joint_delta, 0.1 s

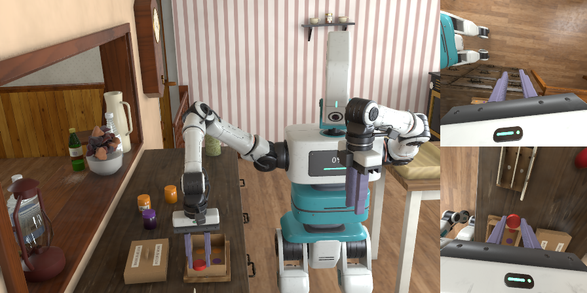R joints -22 132 0 93 -49 66 -3, 427 -474 95, 0 0 -100, 9 -100 0, 40. L joints 124 -10 -92 38 -62 111 -22, 482 -45 297, 0 0 -100, 96 26 0, 32. Torso joints 350. Base. Camera 1451 -366 837, -94 -3 -35, -1 100 -5

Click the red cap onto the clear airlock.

R502502500501502504500489 B500500500
